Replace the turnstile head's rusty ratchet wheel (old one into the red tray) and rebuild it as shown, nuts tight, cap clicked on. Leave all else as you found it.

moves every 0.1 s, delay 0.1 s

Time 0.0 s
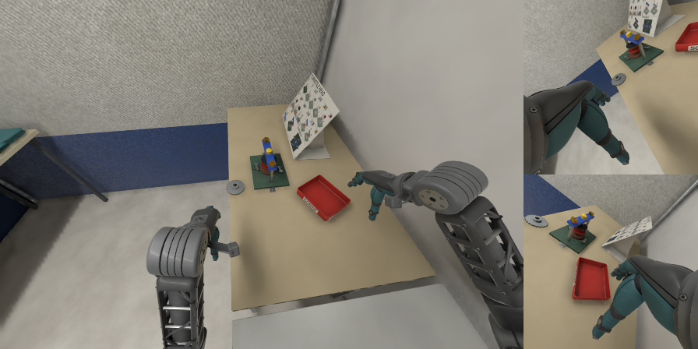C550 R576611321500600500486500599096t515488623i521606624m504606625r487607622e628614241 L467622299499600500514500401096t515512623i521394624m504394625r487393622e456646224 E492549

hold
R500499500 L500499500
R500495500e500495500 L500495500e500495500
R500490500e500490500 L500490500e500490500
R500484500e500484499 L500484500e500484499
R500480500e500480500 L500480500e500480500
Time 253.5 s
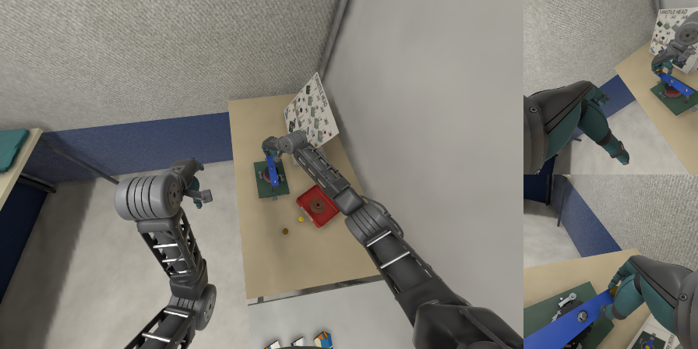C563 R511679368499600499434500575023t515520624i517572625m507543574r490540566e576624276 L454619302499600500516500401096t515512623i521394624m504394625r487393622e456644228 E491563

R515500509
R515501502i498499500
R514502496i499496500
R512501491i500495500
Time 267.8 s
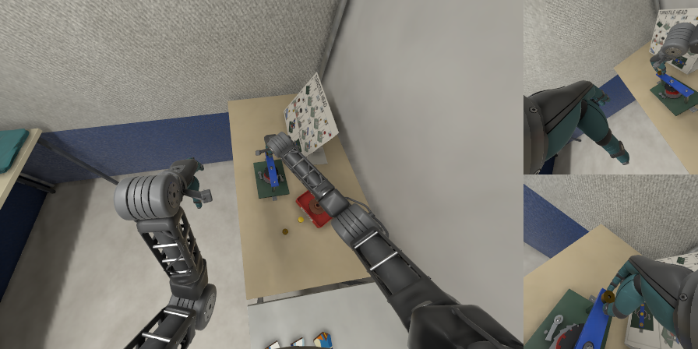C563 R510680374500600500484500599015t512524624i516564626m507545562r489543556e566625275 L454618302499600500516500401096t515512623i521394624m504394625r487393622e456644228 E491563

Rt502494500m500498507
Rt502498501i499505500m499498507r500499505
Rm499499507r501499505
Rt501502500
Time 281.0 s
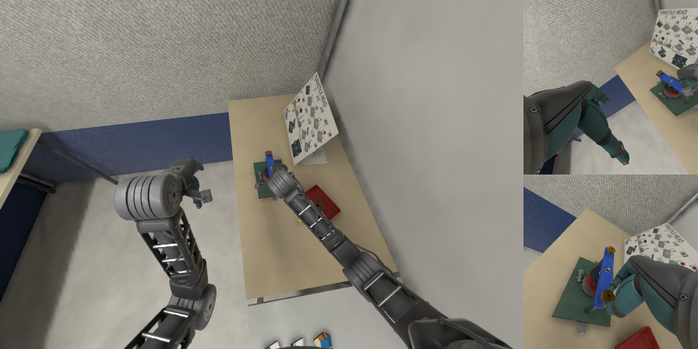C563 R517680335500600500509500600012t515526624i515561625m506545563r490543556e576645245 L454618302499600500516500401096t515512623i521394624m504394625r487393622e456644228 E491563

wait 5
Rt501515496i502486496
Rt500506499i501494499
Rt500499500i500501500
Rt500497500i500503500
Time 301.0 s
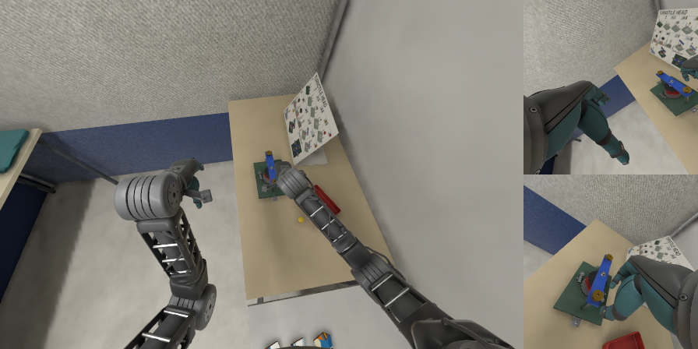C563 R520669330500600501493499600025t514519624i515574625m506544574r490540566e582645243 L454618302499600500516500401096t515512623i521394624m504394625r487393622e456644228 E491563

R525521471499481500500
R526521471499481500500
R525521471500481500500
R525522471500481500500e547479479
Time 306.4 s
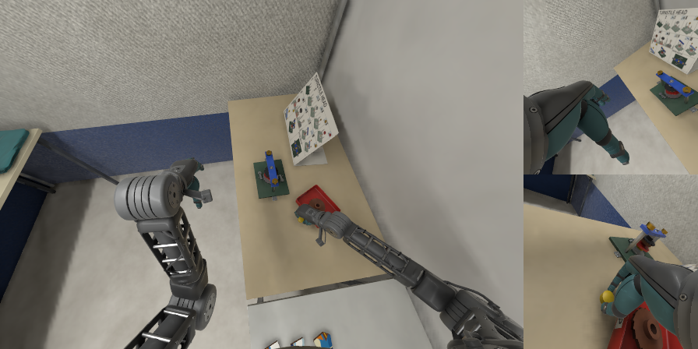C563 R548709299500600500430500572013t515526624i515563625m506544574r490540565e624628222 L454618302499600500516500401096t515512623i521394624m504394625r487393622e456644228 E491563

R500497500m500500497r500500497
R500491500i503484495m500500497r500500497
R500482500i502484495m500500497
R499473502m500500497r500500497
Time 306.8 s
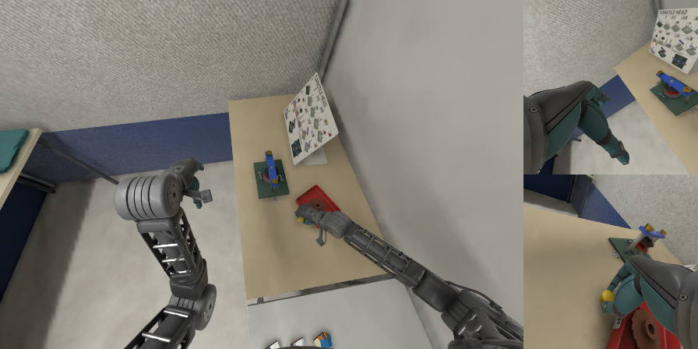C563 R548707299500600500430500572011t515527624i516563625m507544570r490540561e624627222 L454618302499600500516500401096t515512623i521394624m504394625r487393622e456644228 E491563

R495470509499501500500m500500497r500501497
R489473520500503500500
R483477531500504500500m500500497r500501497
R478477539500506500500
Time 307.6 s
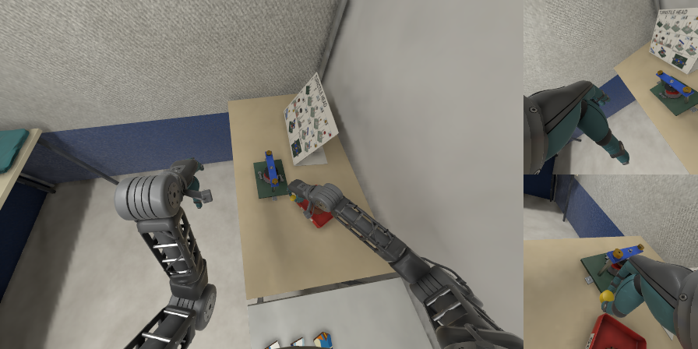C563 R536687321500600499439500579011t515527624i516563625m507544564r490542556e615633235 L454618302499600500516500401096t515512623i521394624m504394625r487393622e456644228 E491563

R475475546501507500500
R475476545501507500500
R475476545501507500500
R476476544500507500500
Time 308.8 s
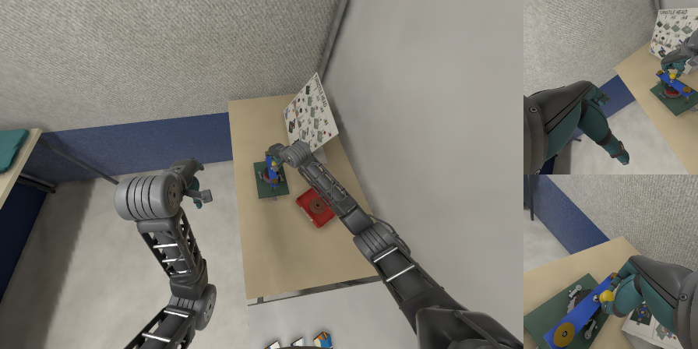C563 R516675356500600500454500589011t515527624i516563625m507544563r490542556e583633264 L454618302499600500516500401096t515512623i521394624m504394625r487393622e456644228 E491563

hold
hold
R499501499
R497502498
R495503497
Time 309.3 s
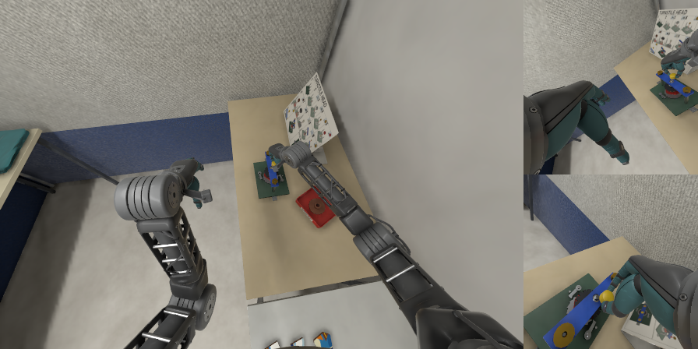C563 R516676356500600500454500589011t515527624i516563625m507544563r490542556e583633264 L454618302499600500516500401096t515512623i521394624m504394625r487393622e456644228 E491563

R495503498
R496503498
R496503498
R497504499
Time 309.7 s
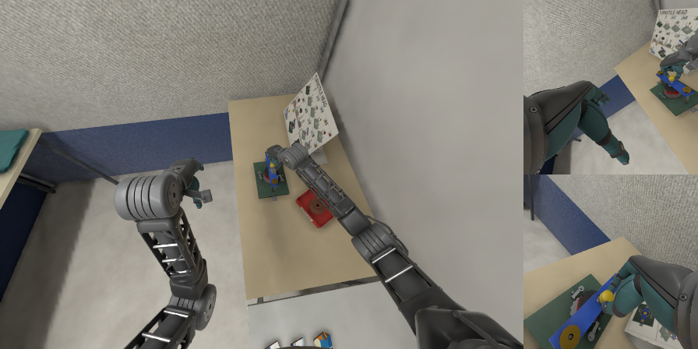C563 R514677355500600500454500589011t515527624i516563625m507544563r490542556e582634263 L454618302499600500516500401096t515512623i521394624m504394625r487393622e456644228 E491563

R499505500
R500506500
R500506500t503516496m500501499r500501500
R500507500
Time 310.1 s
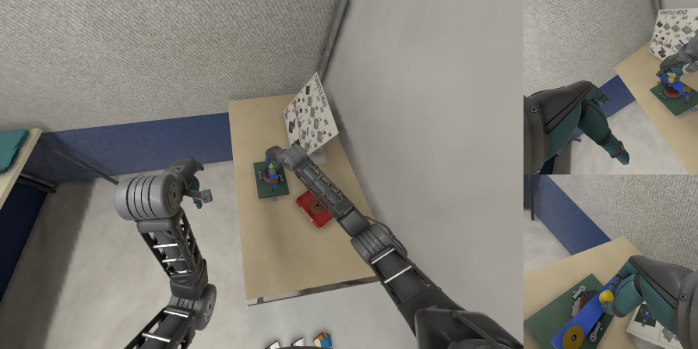C563 R513679355500600500454500589011t516527624i516562625m507544563r490542556e582634263 L454618302499600500516500401096t515512623i521394624m504394625r487393622e456644228 E491563

R500505500
R501504500
R500500500
hold
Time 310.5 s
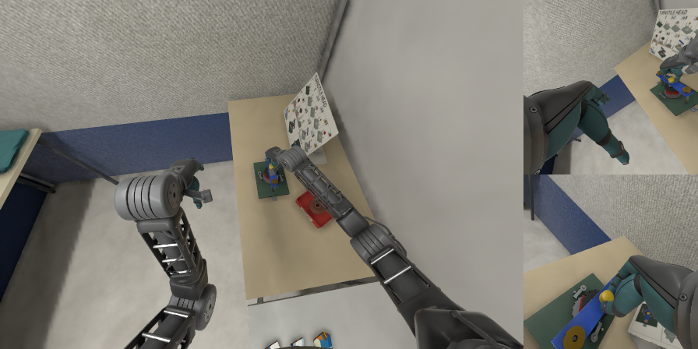C563 R513680355500600500454500589012t517527624i516562625m507545562r490543556e581634263 L454619302499600500516500401096t515512623i521394624m504394625r487393622e456644228 E491563

hold
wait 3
R500501500t502526491i504477491m500500501
R500503500t503534486i506470485
R500506499i505469485
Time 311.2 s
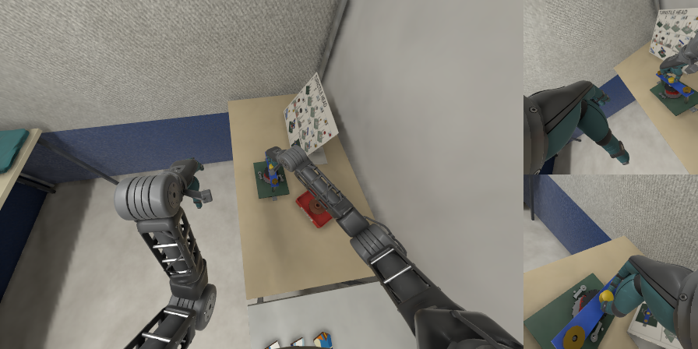C563 R513679355500600500454500589012t517527624i516562625m507545562r490543556e581634263 L454618302499600500516500401096t515512623i521394624m504394625r487393622e456644228 E491563

R500507499t504535485i504468484
R501509500
R501511500m500500499
R501512500
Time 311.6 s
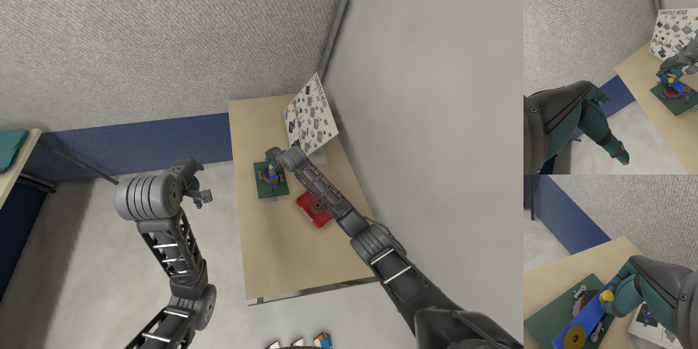C563 R513680355499600500454500589011t516527624i516561625m507545563r490543556e581635262 L454619302499600500516500401096t515512623i521394624m504394625r487393622e456644228 E491563

R500500500500500500500t503535486i506468484
hold
hold
hold
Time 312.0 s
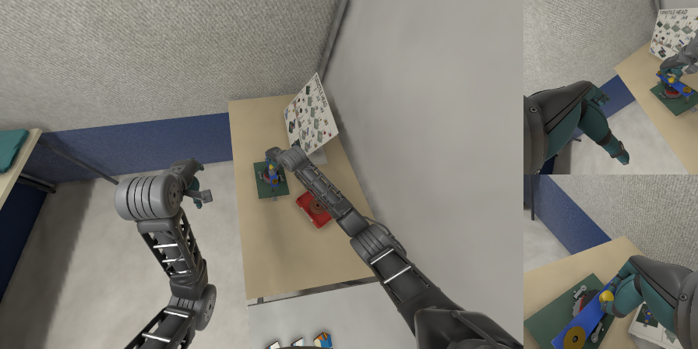C563 R513680355499600500454500589011t516526624i516560625m507545562r490543556e581635263 L454619302499600500516500401096t515512623i521394624m504394625r487393622e456644228 E491563

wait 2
R501501499t502531489i505472487
Rt501513497i502488496
Rt500499500i500501500
Rt500497500i499502500
Rt500495500i500504500
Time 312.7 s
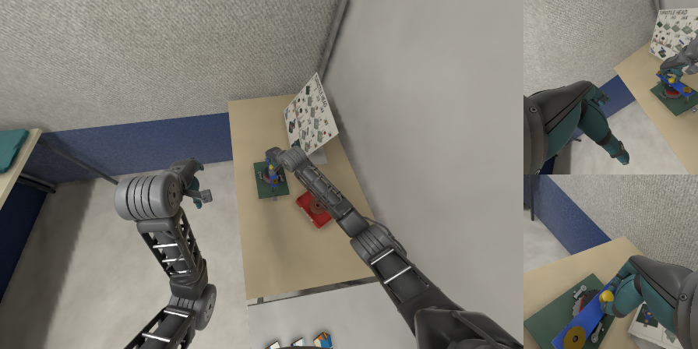C563 R513680355499600500454499589014t516525624i516562625m507545562r490543556e581635262 L454618302499600500516500401096t515512623i521394624m504394625r487393622e456644228 E491563

Rt500489500i500513500m500499504r500498504
Rt499492500i500515500r500499505
Rt499496500i499511500m500498508r500499505
Ri499503500m500499507r500499505
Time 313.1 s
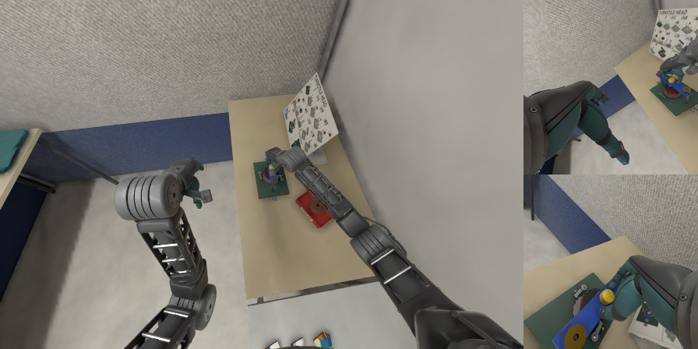C563 R514680355499600500454500589029t516516624i516576625m507544566r490542560e581635262 L454618302499600500516500401096t515512623i521394624m504394625r487393622e456644228 E491563

Rm499500506r500499505
R500499500i500499500m499501504r500499504
R500492500
R500483500t500501500
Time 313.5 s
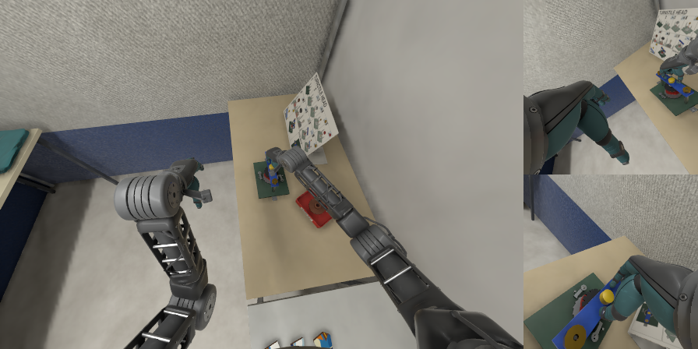C563 R513680355499600500454500589028t515517624i515576625m506544573r490541565e581635262 L454618302499600500516500401096t515512623i521394624m504394625r487393622e456644228 E491563

R500471501
R501463500
R503461497
R505464491
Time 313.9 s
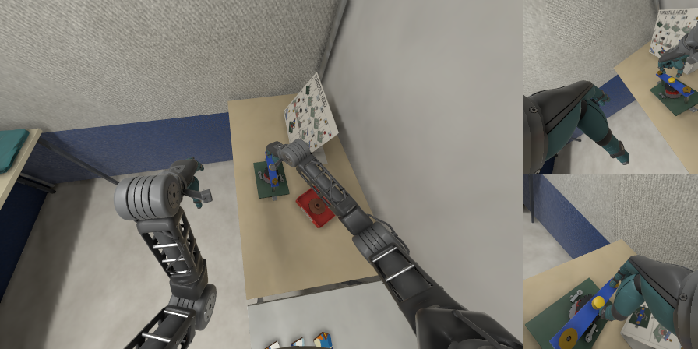C563 R514666354499600501454499589028t515517624i515576625m506544574r490541566e583633264 L454618302499600500516500401096t515512623i521394624m504394625r487393622e456644228 E491563

R509472480499500499500m500500501
R515478469
R520484461
R521486459
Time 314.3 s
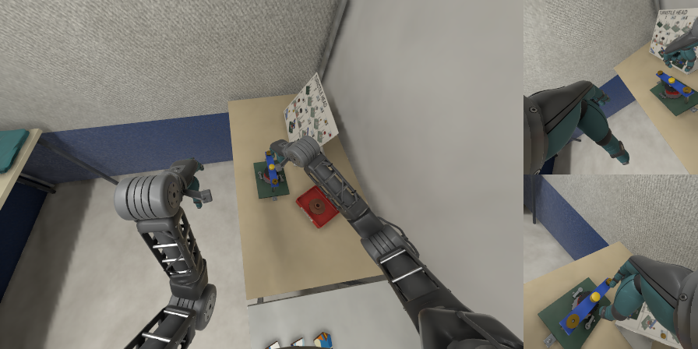C563 R518657346500600500455500589028t515517624i515576625m506544574r490541566e588633262 L454618302499600500516500401096t515512623i521394624m504394625r487393622e456644228 E491563

R518489465
R513492474
R507496486
hold
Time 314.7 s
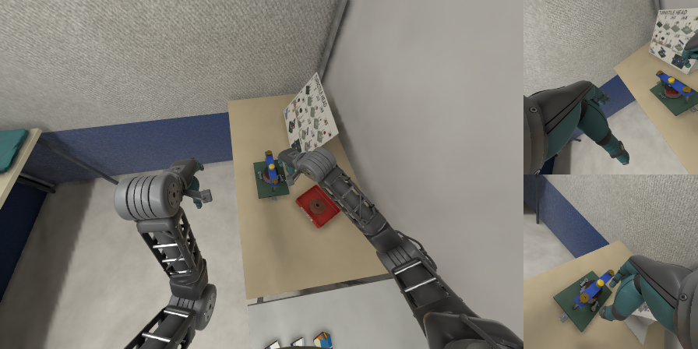C563 R525653333500600500455500589028t515517624i515576625m506544574r490541566e598634254 L454618302499600500516500401096t515512623i521394624m504394625r487393622e456644228 E491563

R500500499
hold
hold
hold
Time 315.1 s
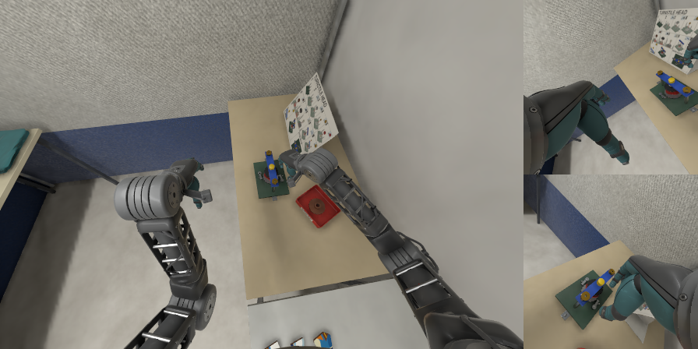C563 R525653332500600500454500589028t515517624i515576625m506544574r490541566e599634253 L454618302499600500516500401096t515512623i521394624m504394625r487393622e456644228 E491563

hold
hold
hold
hold
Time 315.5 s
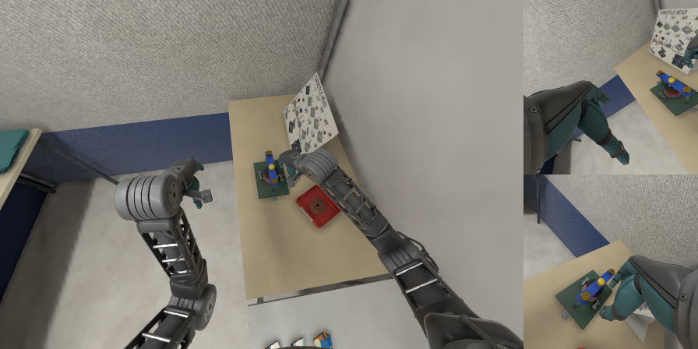C563 R525653332500600500454500589028t515517624i515576625m506544574r490541566e599634253 L454618302499600500516500401096t515512623i521394624m504394625r487393622e456644228 E491563

done
